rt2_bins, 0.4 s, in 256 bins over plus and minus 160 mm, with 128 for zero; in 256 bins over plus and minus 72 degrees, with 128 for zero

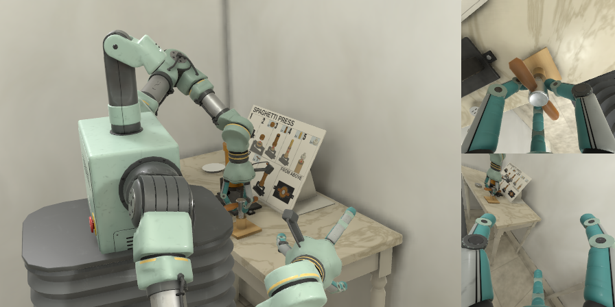R 325 -308 283, 60 77 -21, 78 -62 -5, 142, tips 0 -82 147, 71 41 147, -71 41 147. L 381 338 81, 0 1 -100, 26 -97 -1, 24, tips 0 21 145, 17 -10 146, -17 -9 145. Base. Camera -118 -1155 807, 29 90 -33, 95 -32 -4

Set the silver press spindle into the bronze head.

0 128 128 128 128 128 128 0 128 128 128 128 128 128 128 128 128 125 143 181 128 128 183 240 128 123 125 122 131 122 134 131 123 128 128 128
